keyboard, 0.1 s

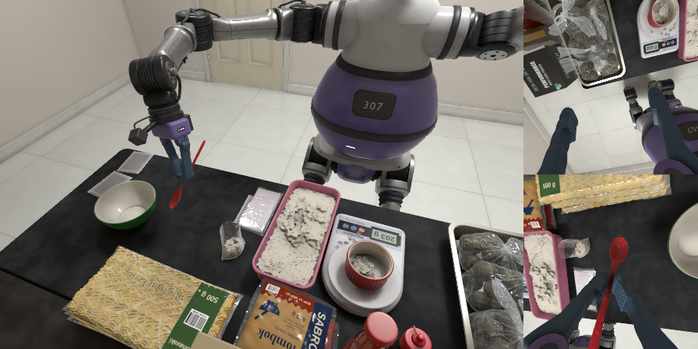R -187 424 484, 14 95 -29, -73 29 62, 6. L 465 215 368, 0 100 0, -94 0 35, 100. Camera 597, -2 67 74, 100 3 0

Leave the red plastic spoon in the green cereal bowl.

R> a20 f2 w6 i1 j2 x6
